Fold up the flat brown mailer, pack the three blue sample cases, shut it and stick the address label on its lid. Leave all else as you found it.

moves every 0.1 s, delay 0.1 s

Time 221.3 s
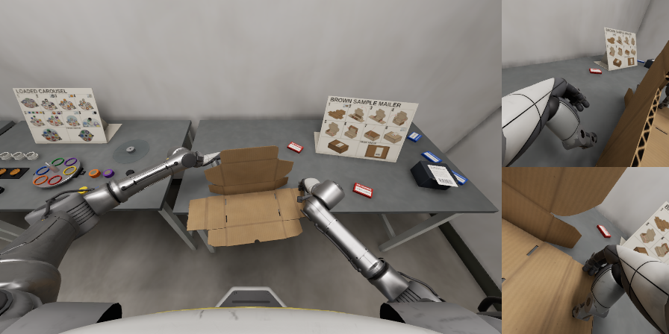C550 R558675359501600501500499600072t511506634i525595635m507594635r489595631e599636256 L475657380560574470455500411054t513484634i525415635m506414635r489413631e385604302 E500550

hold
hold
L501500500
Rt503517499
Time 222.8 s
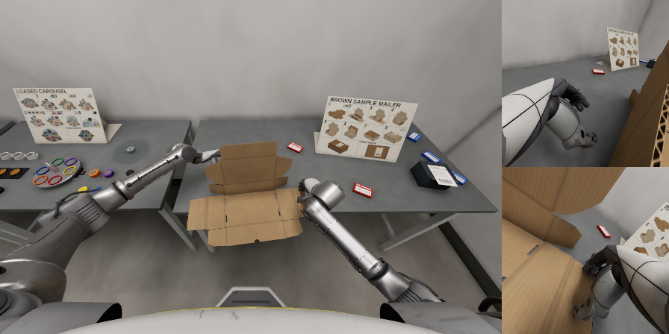C550 R558675358501600501500499600072t511507634i525595635m507595635r489595631e600636256 L474658384560574470455501411054t513484634i525415635m506414635r489413631e389608301 E500550

Le509512495
hold
Rm499498501
Ri499500500
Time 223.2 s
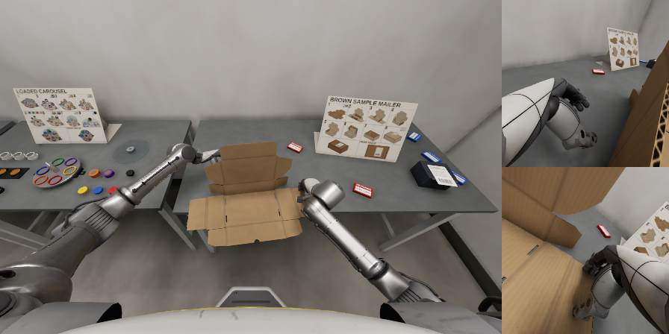C550 R558675358501600501500499600072t511507634i525595635m506595635r489595631e600636256 L474658384560574470455501411054t513484634i525415635m506414635r489413631e393613299 E500550

Rt503518500
Rm500498502 L493499499
Rt503519501 L475497495500499500500
L458495490500497500500
L450494488499497499500
Ri501500500 L450496486498496498500
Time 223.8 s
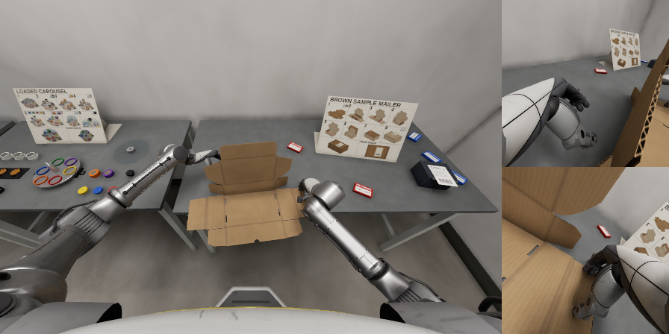C550 R558675358501600501500499600072t511507634i524595635m506595635r489595631e599636256 L464657382560575472457501410054t513484634i525415635m506414635r489413631e387612294 E500550

L452501484498494497500
Rt503518499 L457506481498491494500
L468510480497487489500
Rt503517499m500498501 L481512481497484485500
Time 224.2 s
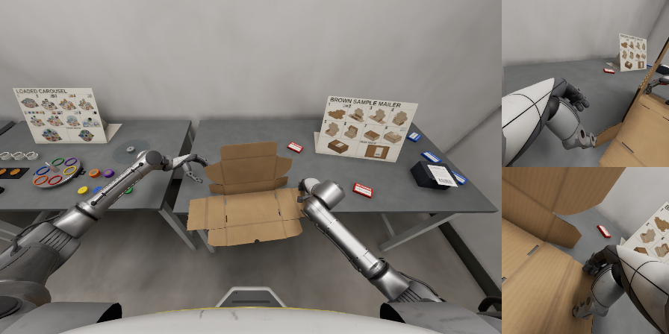C550 R558675359501600501500499600072t511507635i525595635m506595636r489595631e600636256 L445657375566571476465501406054t513484634i525415635m506414635r489413631e376611282 E500550

L493513483497483483500
L500513485498483483500
L505514486498483483500
L510514487498484483500
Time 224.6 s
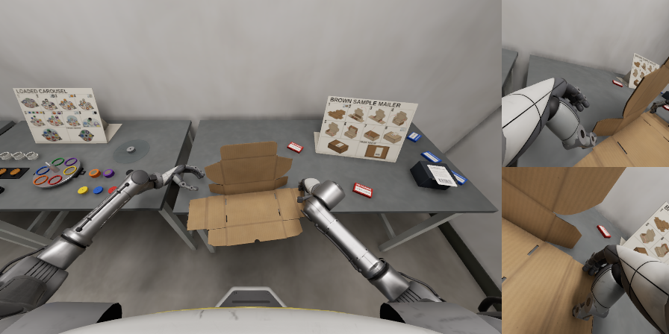C550 R558675359501600501500499600072t511507634i525595635m506595636r489595631e600636256 L440661369584553491488503401054t513484634i525415635m506414635r489413631e375618265 E500550

L518514489498484484500
Rm500498500 L528513493499487486500
L541510499499492492500
L546507506
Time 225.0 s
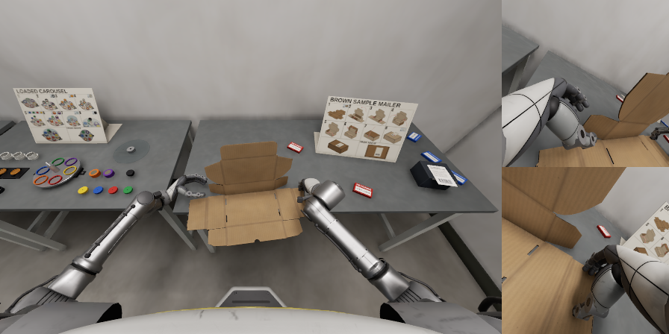C550 R558675359501600501500499600072t511507634i525595635m506595635r489595631e600636257 L447665365594533510510501401054t513484634i525415635m506414635r489413631e384628252 E500550

L541505511
L529504515500501500500
R500516498501503501500t503516500m500497501 L515502518500502500500
R500516498501504501500 L506501519500503500500
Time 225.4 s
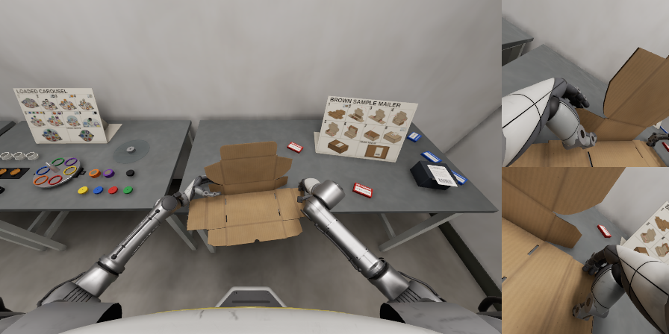C550 R558675359501600501500499600072t511507634i525594635m507595635r489595631e600636257 L462667369594531512512500401054t513484634i525415635m506414635r489413631e391633257 E500550

R499516498502504501500i499500500 L501501517500503501500
R499516498502505500500 L501501514500503501500e500495519
R499516498501505501500 L502500513500503501500t500498501
R499516498501505501500m498496501 L502500512500503500500
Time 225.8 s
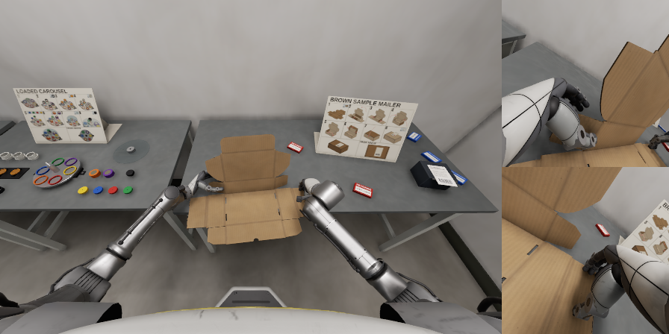C550 R558675359501600501503499600071t512508634i525595635m507596635r489595631e598637256 L464668375595531508508500400055t513486634i525415635m506414635r489413631e393632265 E500550

R499516498502505501500 L503500512500503500500
R499516497501505501500 L503500510t500497500
L502500506500501500500
Rt502514500 L500500499
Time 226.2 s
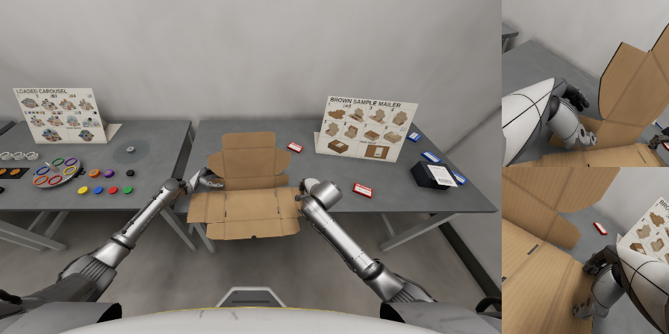C550 R558675359501600501507499600071t512508634i524594635m507596635r489595631e596638256 L465668379595531504504500400054t513484635i525415635m506414635r489413631e395631271 E500550

Rm499495501 L499500489
L498500484
Lt500501500
hold
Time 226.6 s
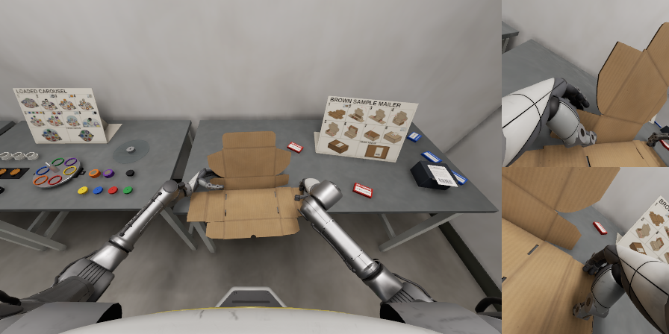C550 R558675359501600501508499600071t512508634i524594635m507596635r489595631e596638256 L464668376595531504504500400052t513483634i525415635m506414635r489413631e393631267 E500550

Rt502513500m498494501 L501501500
hold
Rt502513500m498494501 L503500497
Rt502512500 L509498489
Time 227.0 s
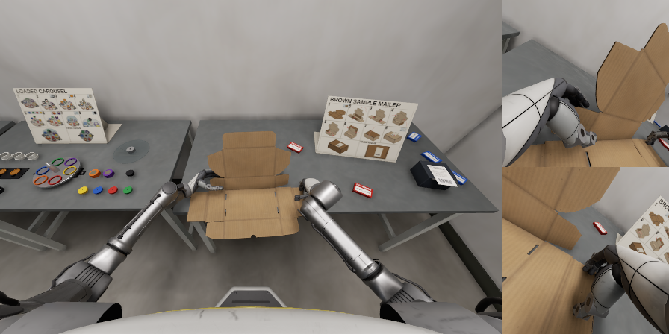C550 R558675359501600501508499600071t512508634i524594635m507596635r489595631e596638256 L464668375595530504504501400053t513483634i525415635m506414635r489413631e393631267 E500550

Rm498493501 L514497481500499501500
L516496478500498501500
L514497478
L510498481
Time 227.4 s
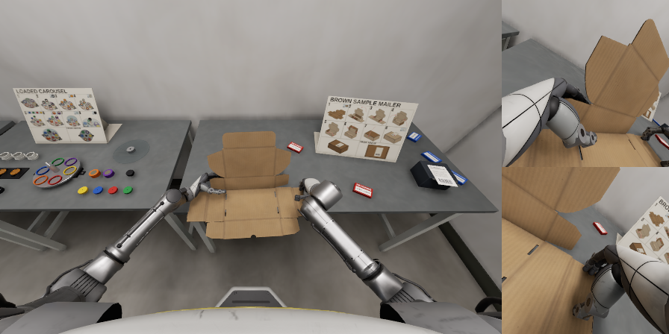C550 R558675359501600501508499600071t512508634i524594635m506595635r489595631e596638256 L469666368595532505505500400053t513484634i525415635m506414635r489413631e391632259 E500550

Rm499494501 L506499485500500499500
hold
Rt502512500 L496501503r500501500
Rt502511501m500494501 L483504520
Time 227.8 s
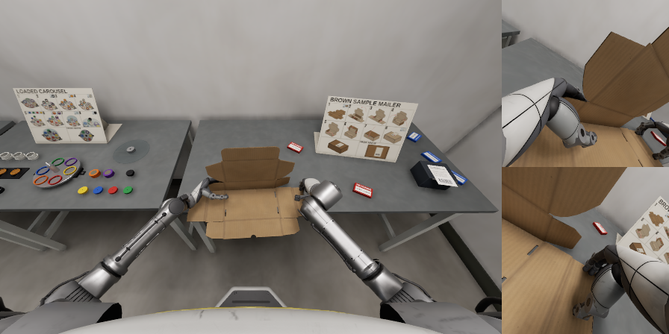C550 R558675359501600501508499600071t512508634i524594635m506595635r489595631e596638256 L470666363595531506506501400053t513484634i525415635m506414635r489413631e391633256 E500550

L468504528
L456500521
R499517497501502500500 L450496508
Rt502511500 L448493500
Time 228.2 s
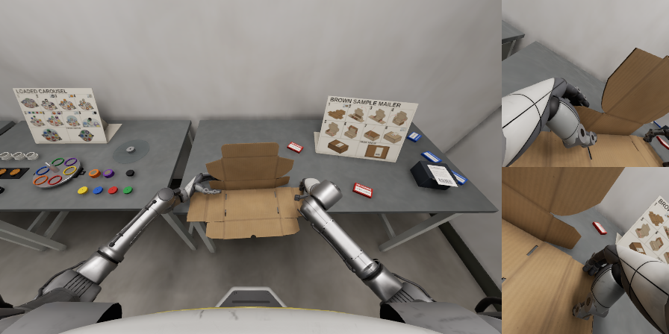C550 R558675359501600501508499600071t511507634i524594635m506594635r489595631e596638256 L459667370595530505506501400053t513484634i525415635m506414635r489414631e388630261 E500550

L457493498
L475496499
hold
R500517497t502510500
